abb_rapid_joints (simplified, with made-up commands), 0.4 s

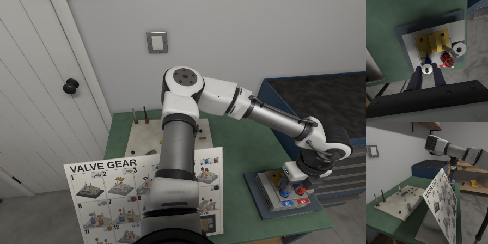R joints 3 104 99 117 -99 -76 -118, 457 -382 120, 0 -1 -100, 0 -100 1, 27. Torso joints 683. Base. Camera 251 -11 658, 71 -10 -70, -13 -99 0
MoveAbsJ [3.1,103.9,98.9,116.5,-98.8,-75.7,-117.7], v10, fine, tool0;
g_MoveTo 26.7;
Set_torso [683.2];
Set_base [0.0,0.0,0.0];

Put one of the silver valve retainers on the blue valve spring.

MoveAbsJ [3.1,103.7,99.2,116.7,-98.3,-75.4,-117.9], v10, fine, tool0;
g_MoveTo 41.7;
Set_base [0.0,-0.1,0.0];
